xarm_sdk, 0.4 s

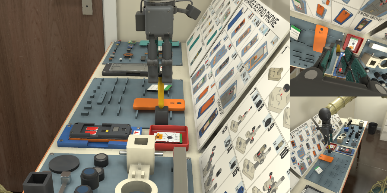R 705 -73 132, 2 1 -100, 0 -100 -1, 30. Base. Camera 726 -852 404, -6 92 -39, 100 7 0
arm.set_servo_cartesian([704.9, -73.0, 132.4, -179.2, -1.3, -0.2])
arm.set_gripper_position(226)
base.move(0.0, 0.0, 0.0)

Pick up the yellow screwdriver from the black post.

arm.set_servo_cartesian([706.2, -71.9, 106.7, -179.3, -1.7, -0.2])
base.move(-0.1, 0.0, 0.0)
